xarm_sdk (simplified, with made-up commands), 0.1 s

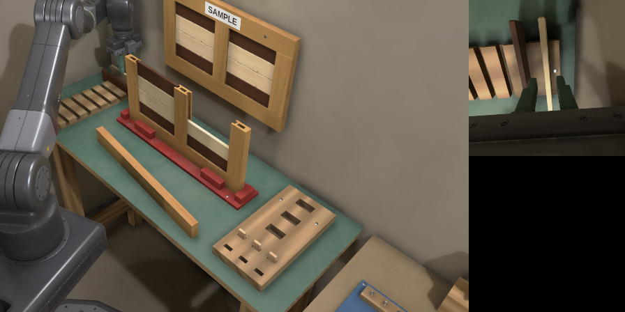R 775 212 82, 0 0 -100, 95 -33 0, 28. Base. Camera -413 -644 973, 70 25 -66, 40 -91 8
arm.set_servo_cartesian([774.7, 212.1, 82.5, -179.9, 0.0, 70.9])
arm.set_gripper_position(216)
base.move(0.0, 0.0, 0.0)

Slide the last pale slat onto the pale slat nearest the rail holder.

arm.set_servo_cartesian([774.9, 211.6, 80.9, -180.0, -0.1, 70.9])
base.move(-0.2, -0.1, 0.0)
